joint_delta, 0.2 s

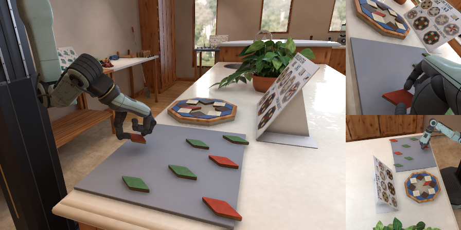R joints 35 -5 122 34 -99 -58, 437 -103 967, 0 -1 -100, 83 56 -1, 18, tips 22 30 129, 23 82 131, 8 53 77, -14 50 69. Torso joints 772. Base. Camera 692 -722 1297, -20 91 -36, 98 20 -3

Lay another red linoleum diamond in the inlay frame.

R405475524454567603485t500506498i501493498m500500499r500501499
